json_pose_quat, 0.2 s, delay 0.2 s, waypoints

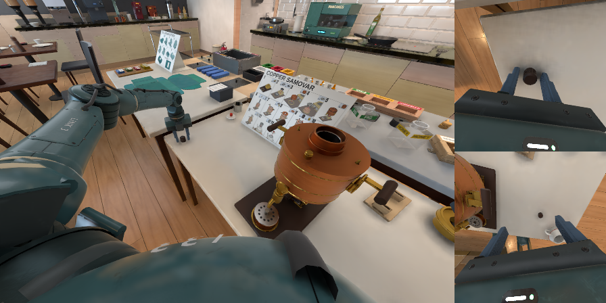R 330 -320 282, 0 1 -100, -13 -99 -1, 98. L 568 456 17, 0 0 -100, 66 -75 0, 43. Base. Head 22 45. Camera 105 30 505, 66 26 -70, 37 -93 0
{"right": {"position": [0.330, -0.320, 0.282], "rotation": [0.003, -0.998, 0.063, 0.001], "gripper": 0.098}, "left": {"position": [0.568, 0.456, 0.017], "rotation": [0.002, -0.935, -0.354, -0.001], "gripper": 0.043}, "base": [0.000, 0.000, 0.000], "head": [0.381, 0.780]}

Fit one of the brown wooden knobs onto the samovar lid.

{"left": {"rotation": [0.001, -0.936, -0.352, 0.002], "gripper": 0.012}}
